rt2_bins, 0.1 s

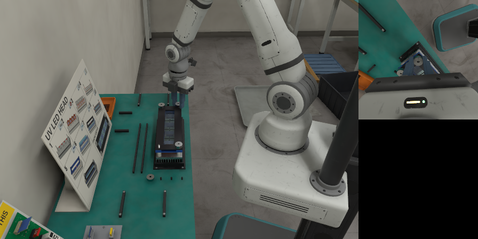R 457 -125 899, 0 0 -100, -97 23 0, 23. Base. Camera 86 811 1600, 29 -74 -61, -93 -36 -1

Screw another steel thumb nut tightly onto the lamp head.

0 128 128 128 128 128 82 254 128 128 128
